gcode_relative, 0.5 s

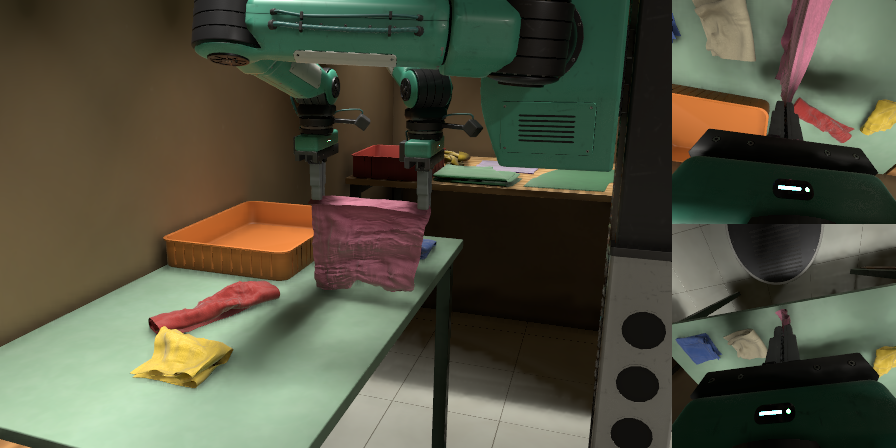R 265 25 214, 0 -2 -100, 0 100 -2, 2. L 483 16 215, 1 -3 -100, 0 100 -3, 2. Base. Camera -22 1191 489, 36 -90 -26, -93 -37 -1

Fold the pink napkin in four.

T1 G91 G1 X-0.6 Y57.2 Z-46.6 A-7.0 B-0.1 C0.0 S3.5
T2 G91 G1 X0.4 Y58.6 Z-47.3 A-7.1 B0.0 C-0.1 S3.4
